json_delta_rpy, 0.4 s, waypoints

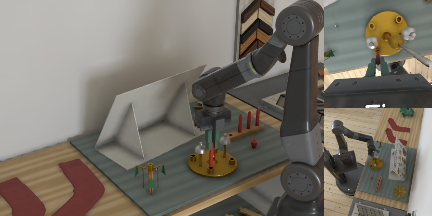R 385 -105 950, 0 0 -100, -60 -80 0, 12. Camera -128 1289 1806, 40 -80 -44, -90 -44 -1

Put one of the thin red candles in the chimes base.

{"arm": {"position": {"x": 0.9, "y": -0.5, "z": -6.2}, "grip": 0.00}}
